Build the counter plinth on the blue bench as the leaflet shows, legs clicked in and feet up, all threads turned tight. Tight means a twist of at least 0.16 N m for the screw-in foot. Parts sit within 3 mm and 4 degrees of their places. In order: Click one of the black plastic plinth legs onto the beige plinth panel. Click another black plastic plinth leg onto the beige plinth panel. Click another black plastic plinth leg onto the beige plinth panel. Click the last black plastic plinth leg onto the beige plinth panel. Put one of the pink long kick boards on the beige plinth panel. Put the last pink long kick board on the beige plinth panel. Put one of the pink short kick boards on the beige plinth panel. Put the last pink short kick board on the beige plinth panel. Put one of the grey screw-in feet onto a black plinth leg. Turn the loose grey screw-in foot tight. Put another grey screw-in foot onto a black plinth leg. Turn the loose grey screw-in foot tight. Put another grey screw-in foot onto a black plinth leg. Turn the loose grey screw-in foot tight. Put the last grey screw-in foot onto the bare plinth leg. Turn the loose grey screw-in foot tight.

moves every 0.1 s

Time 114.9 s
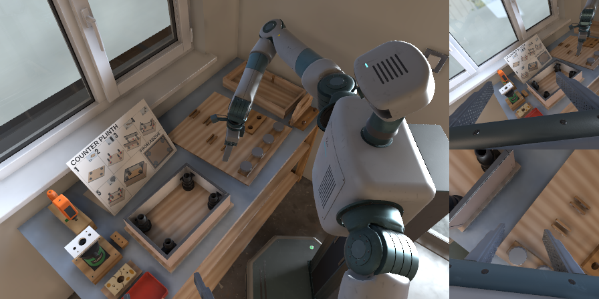C552 R505768462483599501507500600078e555670530 L470665294459541582591521535128e546704217

R567500561500486494500
R567500560501486494500
R568499560501486493500
R569499559501486493500
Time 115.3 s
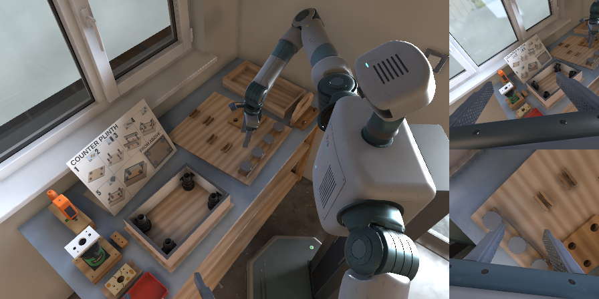C552 R526768481489599499492500600078e586663535 L470665295459541582591521535128e546704217

R569499559501486494500
R569502559501486494500e581473486
R568507558502487494500e569475484
R567515556502488495500e555479483
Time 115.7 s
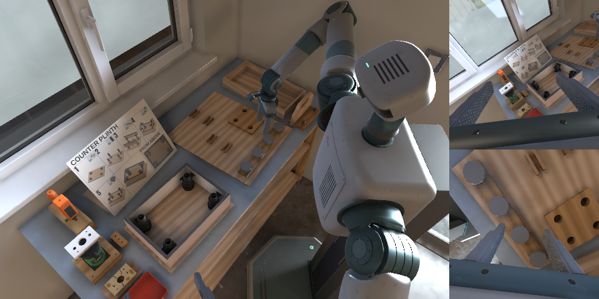C552 R544768497495600499479500598078e613654532 L470665295459541582591521535128e546704217

R561525551501491496500
R554533545501494497500
R542532535
R531526525501498499500
